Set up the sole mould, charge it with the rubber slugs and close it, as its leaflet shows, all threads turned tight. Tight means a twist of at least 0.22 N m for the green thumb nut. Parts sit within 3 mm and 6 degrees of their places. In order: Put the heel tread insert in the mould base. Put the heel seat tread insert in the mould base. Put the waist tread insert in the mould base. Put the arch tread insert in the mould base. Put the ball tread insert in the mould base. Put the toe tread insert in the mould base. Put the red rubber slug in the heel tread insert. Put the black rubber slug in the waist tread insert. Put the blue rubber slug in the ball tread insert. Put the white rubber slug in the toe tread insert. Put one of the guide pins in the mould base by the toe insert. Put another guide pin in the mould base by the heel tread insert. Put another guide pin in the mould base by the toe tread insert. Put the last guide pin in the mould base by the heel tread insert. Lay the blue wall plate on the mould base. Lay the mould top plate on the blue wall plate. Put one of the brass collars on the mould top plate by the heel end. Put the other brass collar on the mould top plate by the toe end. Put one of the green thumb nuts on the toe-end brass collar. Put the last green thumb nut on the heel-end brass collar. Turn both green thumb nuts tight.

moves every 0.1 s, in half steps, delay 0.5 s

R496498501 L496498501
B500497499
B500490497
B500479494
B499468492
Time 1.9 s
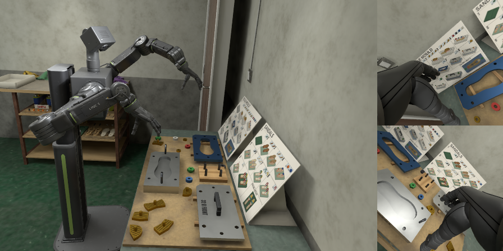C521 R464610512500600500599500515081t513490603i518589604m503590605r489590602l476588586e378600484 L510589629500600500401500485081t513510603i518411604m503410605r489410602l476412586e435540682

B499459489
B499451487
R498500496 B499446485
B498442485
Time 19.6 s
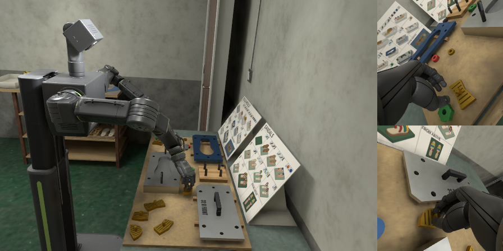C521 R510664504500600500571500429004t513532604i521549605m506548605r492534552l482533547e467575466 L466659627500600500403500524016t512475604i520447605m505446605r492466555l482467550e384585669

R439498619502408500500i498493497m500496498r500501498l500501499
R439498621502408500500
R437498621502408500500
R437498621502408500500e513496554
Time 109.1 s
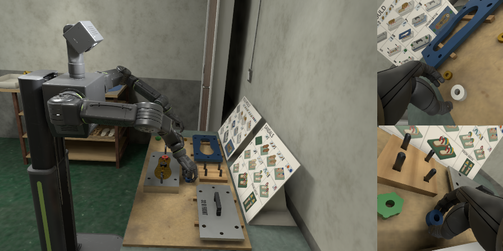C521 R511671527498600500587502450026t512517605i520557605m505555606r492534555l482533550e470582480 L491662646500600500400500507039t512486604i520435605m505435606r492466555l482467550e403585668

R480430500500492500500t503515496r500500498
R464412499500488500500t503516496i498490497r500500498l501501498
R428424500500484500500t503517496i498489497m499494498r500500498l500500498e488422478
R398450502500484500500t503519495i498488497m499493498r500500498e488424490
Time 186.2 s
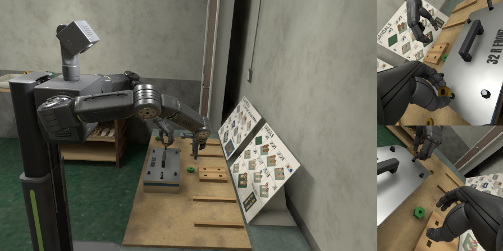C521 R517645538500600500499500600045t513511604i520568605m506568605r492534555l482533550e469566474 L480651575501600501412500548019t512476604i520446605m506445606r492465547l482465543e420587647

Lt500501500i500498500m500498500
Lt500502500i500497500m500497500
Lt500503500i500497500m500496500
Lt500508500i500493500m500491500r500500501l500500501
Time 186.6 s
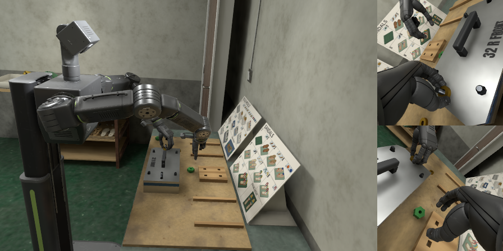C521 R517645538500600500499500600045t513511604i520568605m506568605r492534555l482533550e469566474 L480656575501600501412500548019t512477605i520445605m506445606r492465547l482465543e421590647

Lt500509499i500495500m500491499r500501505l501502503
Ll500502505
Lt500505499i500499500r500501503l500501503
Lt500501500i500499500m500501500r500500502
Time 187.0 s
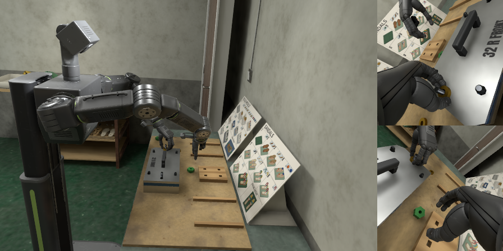C521 R517645538500600500499500600045t513511604i520568605m506568605r492534555l482533550e469566474 L480656575501600501412500548023t513478605i520443605m506443606r492465547l482465543e421590647

Lt500498500m500503500r500500502l500500501
Lt500497501l501501502
Lr500500502
Li500499501l501500501
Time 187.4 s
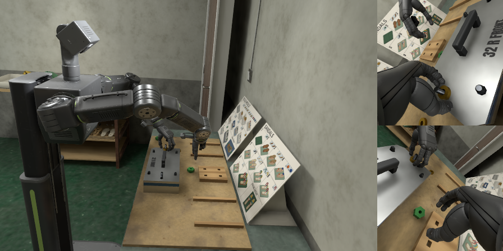C521 R517645538500600500499500600045t513511604i520568605m506568605r492534555l482533550e469566474 L480656575501600501412500548038t513486604i520438605m506434605r492466552l482467547e421590647

Lt500497500i500501500m500501500l500499501
L498496498t500499500i499500500r500500501
L498478498i500500499l500500501
L502456502i500499500
L516444526
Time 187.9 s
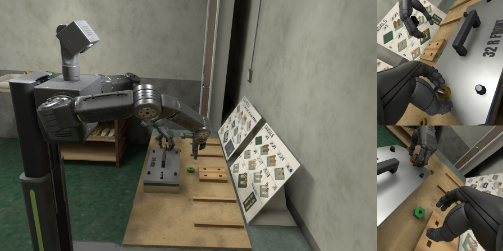C521 R517645538500600500499500600045t513511604i520568605m506568605r492534555l482533550e469566474 L480656575501600501412500548036t513485604i520437605m506436605r492466554l482468549e421590647

L533450555
L554466591
L570488613498500500500
L572528619
L566564609498500500500
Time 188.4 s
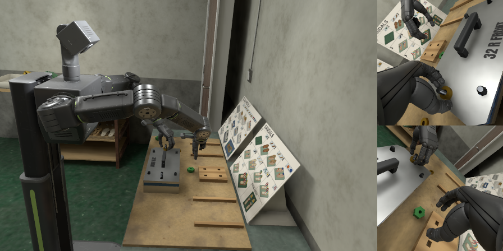C521 R517645538500600500499500600045t513511604i520568605m506568605r492534555l482533550e469566474 L480654575501600501412500548034t513484605i520437605m506437605r492466555l482467550e420589647

L551582587e522512492
L537580565500500500500
L519554536
L508528516
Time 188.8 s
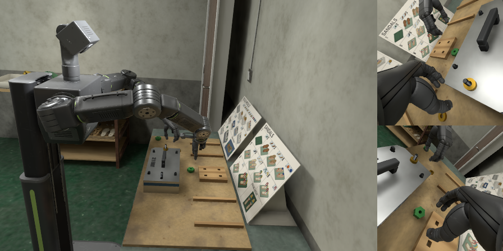C521 R517645538500600500499500600045t513511604i520568605m506568605r492534555l482533550e469566474 L488648587501600501412500548035t513484605i520437605m506437605r492466555l482467550e415586649

hold
hold
hold
hold
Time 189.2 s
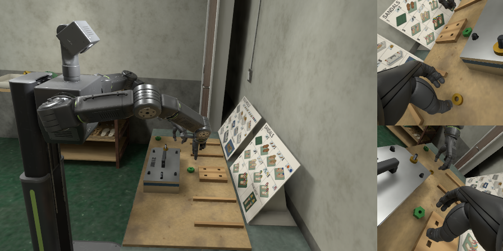C521 R517645538500600500499500600045t513511604i520568605m506568605r492534555l482533550e469566474 L498659603500600499412500548035t513484605i520437605m506437605r492466555l482467550e417587649

L492516486
L486532476
L484546476
L488546484t500497500i500503500m500502500
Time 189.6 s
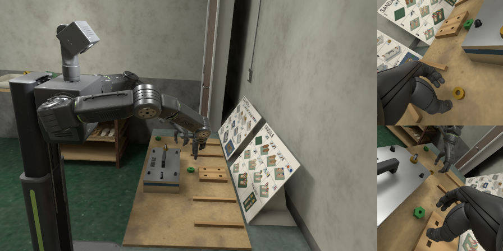C521 R517645538500600500499500600045t513511604i520568605m506568605r492534555l482533550e469566474 L499662606500600500412500548035t513484605i520437605m506437605r492466555l482467550e418588648

L492534492t500495500i500505500m500504500
Li500505500
Lt500495500i500505500m500504501
Lt500496500i500505500m500504500
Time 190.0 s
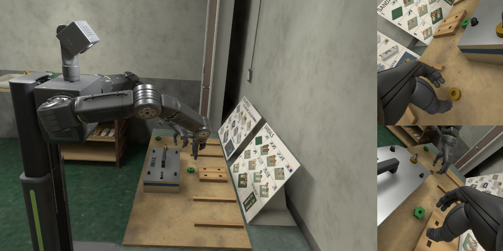C521 R517645538500600500499500600045t513511604i520568605m506568605r492534555l482533550e469566474 L498666604500600500412500548035t513484605i520437605m506437605r492466555l482467550e419589648

Lt500496500i500505500m500505500
Lt500501500i500505500m500505500
Lt500501500i500500499m500503500
Lt500494498i500502499m500501499
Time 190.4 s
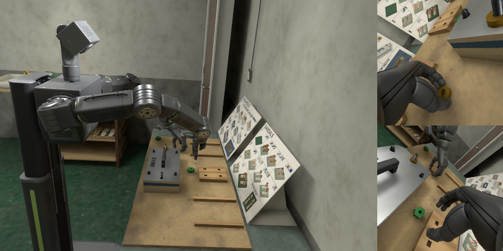C521 R517645538500600500499500600045t513511604i520568605m506568605r492534555l482533550e469566474 L497671602500600500412500548026t513480605i520441605m506441605r492466555l482467550e420591647

Lt501487497i499503499m499501499r500500498l500500498
L498496498t501487497i499505499m499502499l501500498
L498474498i499506499m500504499r500500497
L498446496t501491498i499507498m500505498l501500498
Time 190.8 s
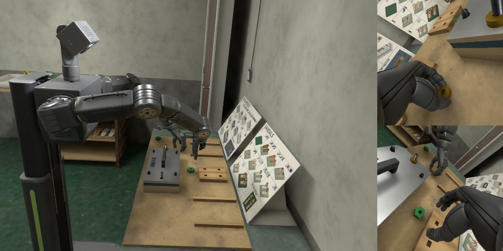C521 R517645538500600500499500600045t513511604i520568605m506568605r492534555l482533550e469566474 L497671602500600500412500548021t512479605i520446606m506445606r492466555l482467550e420591647

L498406494r500500498
L496378486t501490498i499507498r500500498l500500498
L491376454t501489497i499507498r500500498l500500498
L485394416t501488497r500500498e516472496
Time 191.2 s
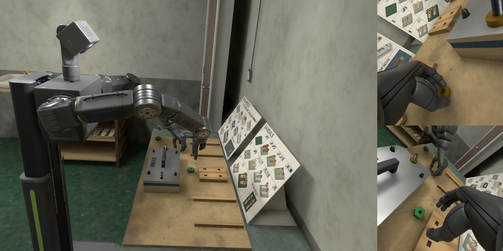C521 R517645538500600500499500600045t513511604i520568605m506568605r492534555l482533550e469566474 L497671602500600500412500548019t513476604i520444605m505445605r492466554l482467549e420591647

L482430378r500500498l500500498
L480462356r500500498
L479482344
L477490340
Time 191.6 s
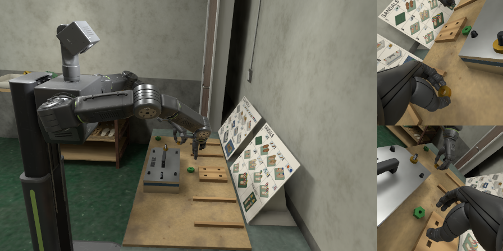C521 R517645538500600500499500600045t513511604i520568605m506568605r492534555l482533550e469566474 L497656601500600500412501548019t512477604i520445605m505445605r492466551l483467547e417588649

L475490340r499499499l500499499e607506434
L475490340
L475492340
L475492340
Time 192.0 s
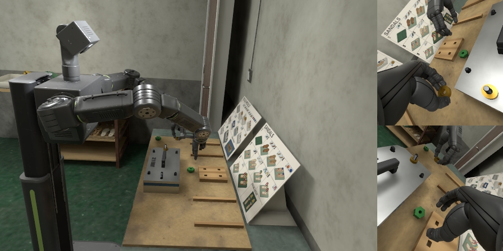C521 R517645538500600500499500600045t513511604i520568605m506568605r492534555l482533550e469566474 L494645582500600500412500548019t512476604i520445605m505445605r492466549l482467544e421584647

L475492340r500499499l500499499
L475490340e594512370
L477490342e584506359
L477492348e570496359
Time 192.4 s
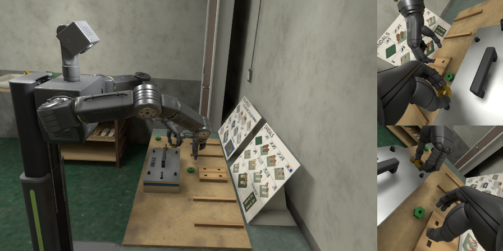C521 R517645538500600500499500600045t513511604i520568605m506568605r492534555l482533550e469566474 L491644556500600500412500548019t512476604i520445605m505445605r491465548l482466544e438586637

L480502374e552488377
L484510406e534490405
L489512446
hold
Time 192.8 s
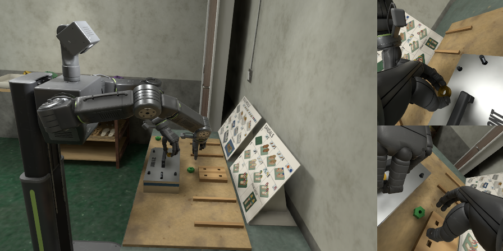C521 R517645538500600500499500600045t513511604i520568605m506568605r492534555l482533550e469566474 L487643530500600500412500548019t512476604i520445605m505445605r491464547l482465543e455588619

L496502494
hold
L498500500
hold
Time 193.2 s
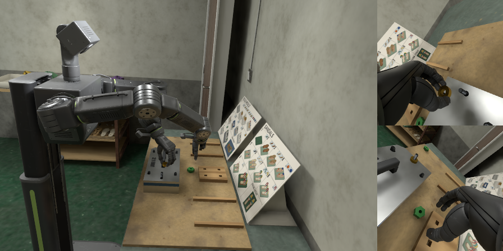C521 R517645537500600500499500600045t513511604i520568605m506568605r492534555l482533550e469566474 L484643510500600500412500548019t512476604i520445605m505445605r491464547l482465543e465587598

hold
hold
L498500504
hold
hold
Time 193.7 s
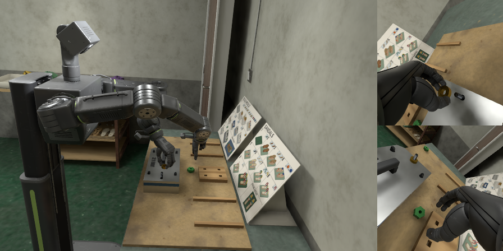C521 R517645538500600500499500600045t513511604i520568605m506568605r492534555l482533550e469566474 L484644508500600500412500548019t512476604i520445605m505445605r491464547l482465543e466587594

hold
hold
L490504494
L484510488
L480518486
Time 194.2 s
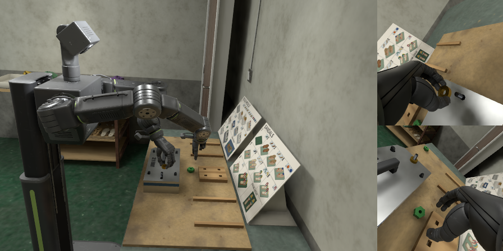C521 R517645538500600500499500600045t513511604i520568605m506568605r492534555l482533550e469566474 L484644508500600500412500548019t512476604i520445605m505445605r491464547l482465543e466587595

L484522490
L490528494
L496530498
L498534500
L498534500
L496534500
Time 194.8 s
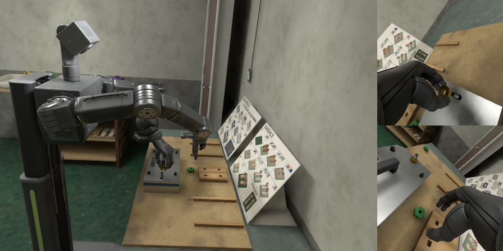C521 R517645538500600500499500600045t513511604i520568605m506568605r492534555l482533550e469566474 L482646507500600500412500548019t512476604i520445605m505445605r491464547l482465543e466589593

L496532500t501492498i499506498m500503499e498516496
L498522500t500497500i500502500m500501500
Lt500501500i500499500m500499500
Lt500501500i500498500
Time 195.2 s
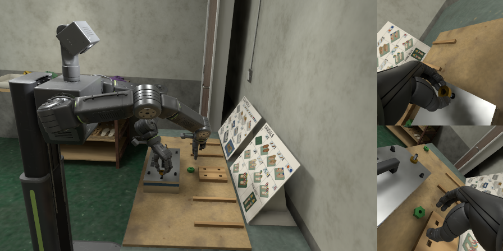C521 R517645538500600500499500600045t513511604i520568605m506568605r492534555l482533550e469566474 L482651506500600500412500548019t512476604i520445605m505445605r491464547l482465543e466592592

Lt500502500i500498500m500498500
Lt500503500i500498500m500497500
Lt500507500i500495500m500494500r500500501l500500501
Lt500508500i500494500m500494500r500502503l501502502
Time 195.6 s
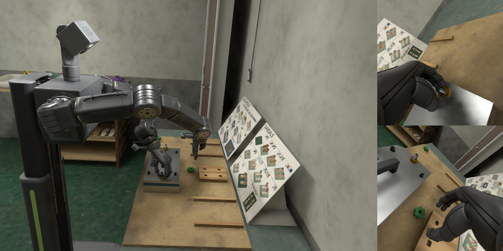C521 R517645538500600500499500600045t513511604i520568605m506568605r492534555l482533550e469566474 L481656506500600500412500548019t512477605i520445605m505445605r491464547l482465543e466595592

Lt501508500r500501505l500501504
Lt501507500r500501503l500501503
Lr500500502
Lr500500502l500500503
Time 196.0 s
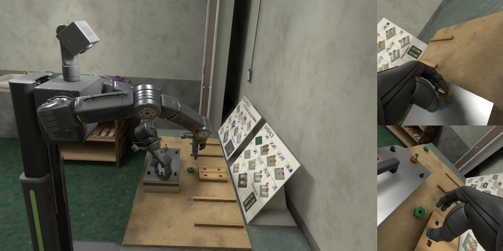C521 R517645537500600500499500600045t513511604i520568605m506568605r492534555l482533550e469566474 L482656506500600500412500548024t512478604i520442605m505442605r491464547l482465543e466595592

Lt500501500
Li500499500
Lt500496500i500501500m500501500r500500502l501500502
Lt500491499i500504499m500504499r500500501l501500500
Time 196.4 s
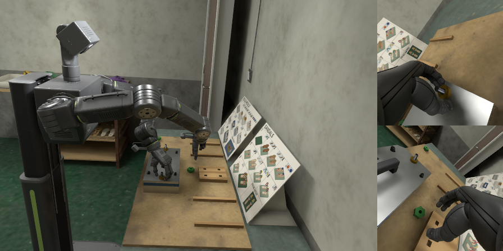C521 R517645538500600500499500600045t513511604i520568605m506568605r492534555l482533550e469566474 L481656506500600500412500548037t513486604i520437605m505437605r492466551l482467546e466595592

Lt501486498i499506499m500506499r500500498l501500498
R498506508 L498488500
R498518520e506530514 L498466498t499504501i500496501m500496501r500500502l500500501
R495540536e508554520 L496444514t499509502r500501503
R495564546e509580530 L493432542i501495501
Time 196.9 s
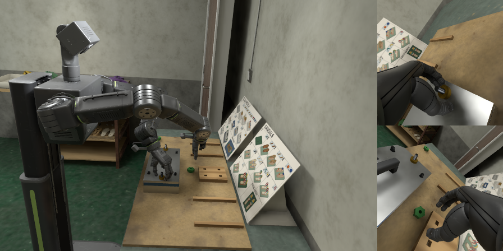C521 R517645538500600500499500600045t513511604i520568605m506568605r492534555l482533550e469566474 L481656506500600500412500548037t513487604i520437605m505437605r492466554l482467549e466595592

R495576546e507592532 L491438582500502500500m500497500r500500501
R497574540e501586534 L486452620i500499500m500499500
R496556528e500570524 L482470646500504500500i500499500m500499500
Re498540512 L479486660
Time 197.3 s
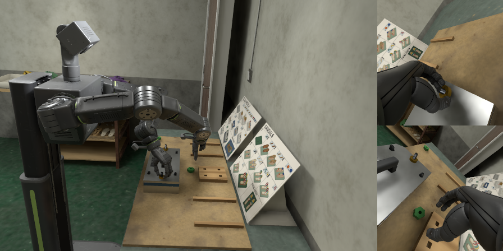C521 R517647539500600500498500600045t513511604i520568605m506568605r492534555l482533550e469567475 L481654506500600500412500548027t513479604i519440605m505440605r492466554l482467549e466594592

L479494664t500501500i500498500m500499500
L477498664502502502500i500499500
L477500664502504502500t500502500i500498500m500498500e356486636
L477500664i500499500e340486621
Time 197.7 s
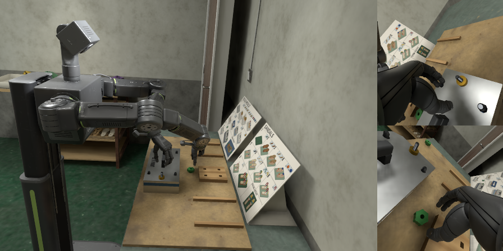C521 R517659546500600500498500600045t513511604i520568605m505568605r492534555l482533550e470579480 L480644520500600499413501549037t512485605i520436606m505436605r492466555l482467550e463587603

L479500664i500499500e330488603
L479498662500502500500
L479502662t500501500i500499500m500499500
L479506660500504500500
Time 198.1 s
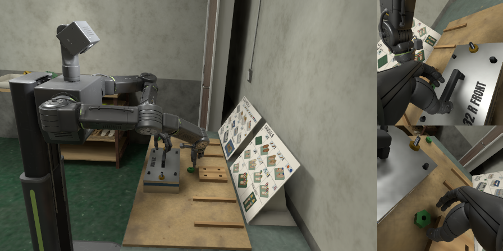C521 R517661548500600500499500600045t513511604i520568605m505568605r492534555l482533550e470584481 L477643547500600499414501550039t512486605i520435606m505435605r492466555l482467550e447585629

L479514660i500499500m500499500
L479522658502504500500i500499500
L479534658t500501500m500499500
L481544654502504500500e422510495
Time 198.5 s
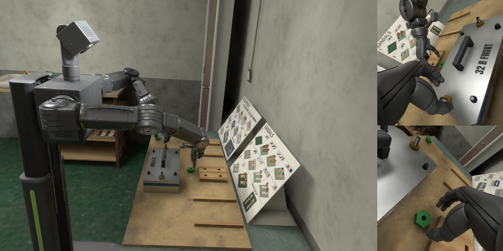C521 R517661548500600500499500600045t513511604i520568605m505568605r492534555l482533550e470584481 L474643574500600499415500552041t512487605i520434606m505434605r492466555l482467550e420583648

L481554652e444510495
L482560648502504500500e466512495
L482558638i500499500
L484552618
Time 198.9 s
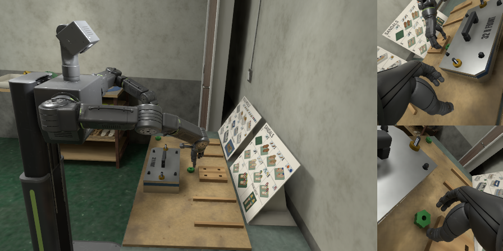C521 R517661548500600500499500600045t513511604i520568605m505568605r492534555l482533550e470584481 L471646600500600499415501553043t512488605i520433606m505433605r492466555l482467550e393584653

L487538586502502498500
L491520548
L496506520
hold
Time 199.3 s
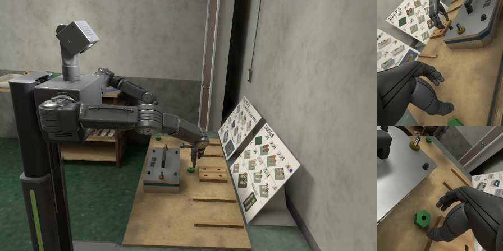C521 R517661548500600500499500600045t513511604i520568605m505568605r492534555l482533550e470584481 L468655626500600499416500555044t512489605i520433606m505432605r492466555l482467550e382586652

hold
hold
hold
hold
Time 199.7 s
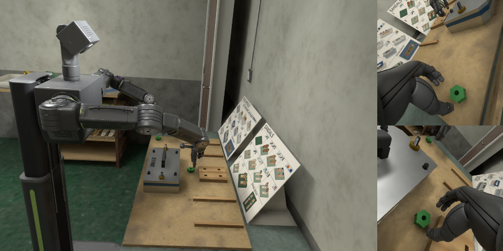C521 R517661548500600500499500600045t513511604i520568605m505568605r492534555l482533550e470584481 L467661640500600499417501556044t512489605i520432606m505432605r492466555l482467550e381587652

L498498496
L498498494
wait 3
R486516498
R476534498500502500500e500524488
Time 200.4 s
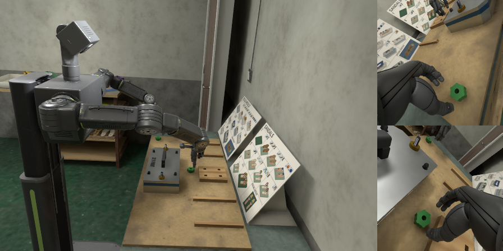C521 R517661548500600500499500600045t513511604i520568605m505568605r492534555l482533550e470584481 L467661640500600500417501556044t512489605i520432606m505432605r492466555l482467550e381587652

R474548498e500538490
R482546498e498546492
R490534498
hold
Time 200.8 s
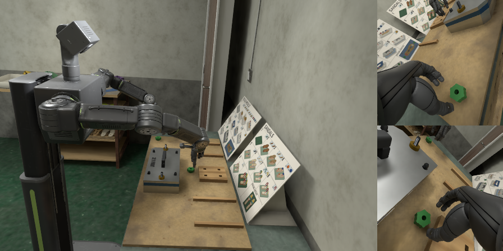C521 R517661548500600500499500600045t513511604i520568605m505568605r492534555l482533550e470584481 L467661640500600500417501556044t512489605i520432606m505432605r492466555l482467550e381587652

hold
Rt500503500i500497500m500498500
Rt500505500i500495500m500495500
Rt500505500
